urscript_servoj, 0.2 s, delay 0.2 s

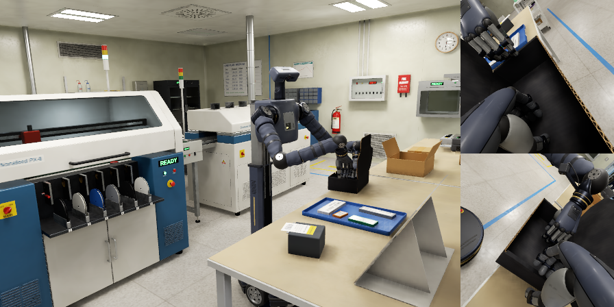R joints 42 24 -35 90 71 -95 -56, 511 -117 943, 1 -9 -100, -12 99 -10, 36, tips 15 24 124, 21 81 128, 4 69 124, -12 69 121, -28 72 109. L joints 32 26 -39 92 64 -74 -42, 502 76 868, 1 -1 -100, -20 98 -1, 30, tips 16 -25 124, 21 -69 125, 4 -70 125, -12 -69 122, -28 -72 109. Torso joints 762. Base. Camera 1245 -1836 1428, -65 73 -19, 75 66 -3
servoj([0.7289, 0.4268, -0.6024, 1.5623, 1.2367, -1.6660, -0.9851]) # right
rq_move(159) # right
set_thumb([0.015, 0.024, 0.124]) # right
set_index([0.021, 0.081, 0.128]) # right
set_middle([0.004, 0.069, 0.124]) # right
set_ring([-0.012, 0.069, 0.121]) # right
set_little([-0.028, 0.072, 0.109]) # right
servoj([0.5580, 0.4460, -0.6885, 1.6092, 1.1127, -1.2830, -0.7411]) # left
rq_move(176) # left
set_thumb([0.016, -0.025, 0.124]) # left
set_index([0.021, -0.069, 0.125]) # left
set_middle([0.004, -0.070, 0.125]) # left
set_ring([-0.012, -0.069, 0.122]) # left
set_little([-0.028, -0.072, 0.109]) # left
set_torso([0.762])
set_base([0.000, 0.000, 0.0000])

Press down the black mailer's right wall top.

servoj([0.7070, 0.4281, -0.6127, 1.5232, 1.2190, -1.6346, -1.0265]) # right
rq_move(173) # right
set_thumb([0.015, 0.023, 0.124]) # right
set_index([0.021, 0.070, 0.126]) # right
set_middle([0.004, 0.069, 0.125]) # right
set_ring([-0.012, 0.070, 0.121]) # right
servoj([0.5531, 0.4362, -0.6913, 1.5855, 1.1167, -1.2694, -0.7573]) # left
rq_move(188) # left
set_thumb([0.018, -0.029, 0.124]) # left
set_ring([-0.012, -0.070, 0.121]) # left
set_base([0.000, 0.000, 0.0002])
